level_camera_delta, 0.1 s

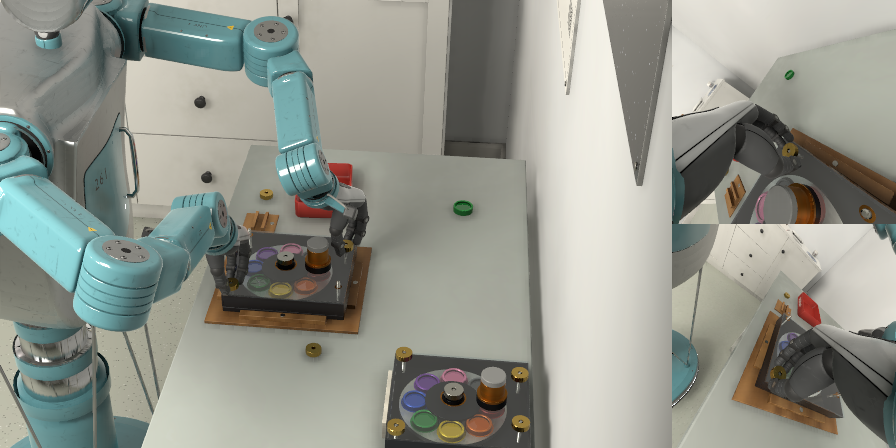R -178 1092 1422, 0 100 0, 35 0 94, 18, tips 16 31 124, 23 64 125, 7 64 125. L 9 1090 1525, 0 100 0, -51 0 -86, 24, tips 15 -27 125, 24 -66 125, 7 -66 125. Base. Camera 1150, 0 57 82, 100 1 0

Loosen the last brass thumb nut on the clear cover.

R501499500500464500485t500506499i500499500m500497499 L500500500500536500504t500501500i500498500m500497500 B500500500
